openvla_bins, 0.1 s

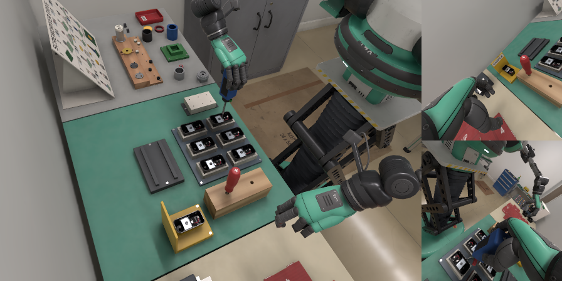R 64 -181 854, -5 64 77, 72 56 -42, 36, tips 16 20 124, 20 71 125, 4 71 125, -13 67 121, -27 67 109. L 189 168 625, -11 57 82, 97 -10 20, 54, tips 15 -12 124, 23 -81 125, 6 -81 126, -10 -40 66, -21 -40 59. Base. Camera 1584, 11 -59 -80

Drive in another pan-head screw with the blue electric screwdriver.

133 137 122 127 134 136 55 128 128 128 128 128 128 128 128 128 128 128 128 128 128 128 128 128 128 128 128 128 143 128 128 128 128 128 128 128 128 128 128 128 128 128 128 128 128 128 128
